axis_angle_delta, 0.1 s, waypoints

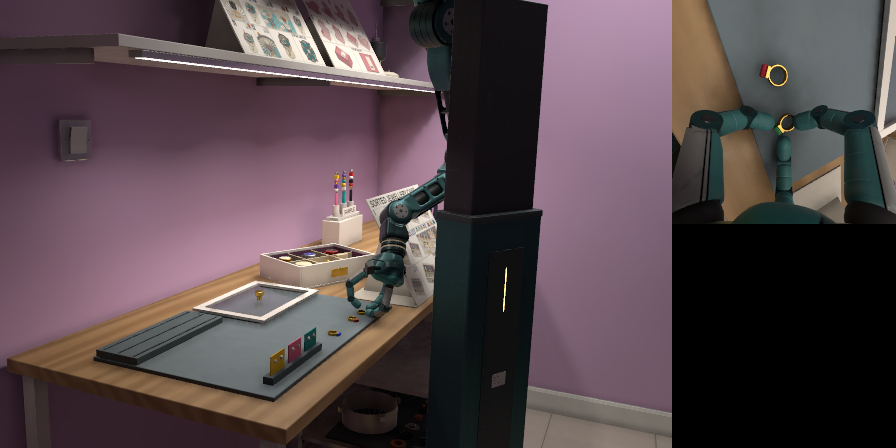R 80 195 15, 28 34 -90, 95 -21 22, 24, tips 0 -21 137, 18 10 137, -18 10 137. Base. Camera -1090 1134 489, 80 -58 -17, -58 -81 2

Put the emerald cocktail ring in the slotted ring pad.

position: 0.0 0.0 -0.3; rotation: 0.08 -0.46 0.88 0.4; gripper: 2.3; thumb: 0.0 0.2 0.0; index: -0.1 -0.1 0.0; middle: 0.1 -0.1 0.0
base: 0.0 0.0 0.0
